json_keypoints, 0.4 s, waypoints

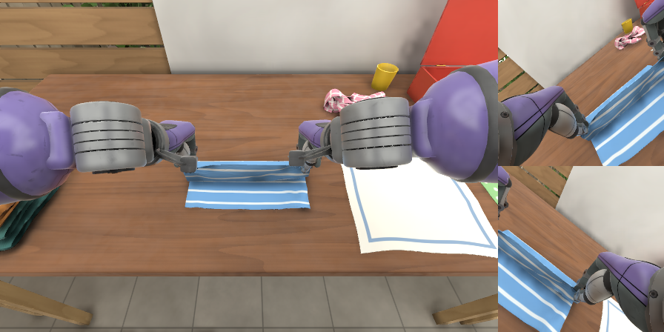R 507 -113 71, 9 1 -100, 99 9 9, 0, tips 15 40 125, 21 53 126, 4 51 126, -12 47 122. L 507 120 71, 11 -2 -99, -98 14 -12, 0, tips 15 -42 125, 21 -49 125, 4 -50 126, -13 -47 122. Base. Head 0 49. Camera 191 0 427, 66 0 -75, 0 -100 0
{"right": {"points": [496.3, -113.9, 190.8, 497.5, -114.1, 70.4, 517.4, -112.4, 72.2], "thumb": [14.8, 40.0, 125.4], "index": [21.3, 52.7, 126.2], "middle": [3.7, 51.0, 125.5], "ring": [-12.3, 47.1, 121.8]}, "left": {"points": [492.8, 121.7, 190.5, 496.7, 121.1, 70.2, 516.4, 118.3, 72.5], "thumb": [15.1, -41.6, 124.9], "index": [21.0, -49.5, 125.4], "middle": [4.4, -50.0, 125.7], "ring": [-12.6, -47.3, 122.0]}, "base": [0.0, 0.0, 0.000], "head": [-0.001, 0.851]}

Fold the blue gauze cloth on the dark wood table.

{"right": {"points": [475.2, -113.9, 152.7, 477.5, -114.1, 32.3, 497.4, -112.3, 34.3], "thumb": [16.3, 57.4, 118.7], "index": [20.1, 42.1, 122.1], "middle": [4.7, 46.6, 123.8], "ring": [-12.3, 47.3, 121.7]}, "left": {"points": [470.1, 121.7, 152.2, 476.7, 121.1, 31.9, 496.3, 118.4, 34.7], "thumb": [16.0, -56.5, 118.8], "index": [20.0, -41.4, 122.2], "middle": [4.8, -44.4, 122.9], "ring": [-12.6, -47.2, 122.0]}, "head": [-0.001, 0.847]}
